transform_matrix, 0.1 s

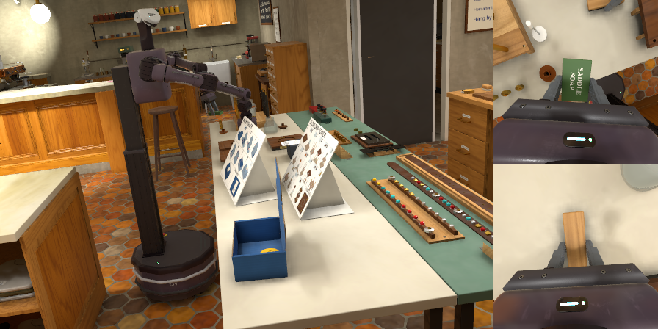R 552 63 18, 4 27 -96, 99 -14 1, 39. L 366 242 162, 27 -13 -95, -42 -91 1, 51. Base. Camera 403 -2584 687, 4 95 -30, 99 -8 -11
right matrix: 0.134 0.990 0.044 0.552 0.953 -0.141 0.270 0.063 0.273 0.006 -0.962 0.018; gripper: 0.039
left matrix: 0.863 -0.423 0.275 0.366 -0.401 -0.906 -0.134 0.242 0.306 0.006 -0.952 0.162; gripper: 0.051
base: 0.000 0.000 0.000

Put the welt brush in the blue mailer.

right matrix: 0.133 0.990 0.040 0.552 0.953 -0.138 0.269 0.063 0.272 0.003 -0.962 0.018; gripper: 0.034
left matrix: 0.863 -0.423 0.276 0.366 -0.401 -0.906 -0.134 0.242 0.307 0.005 -0.952 0.162; gripper: 0.047
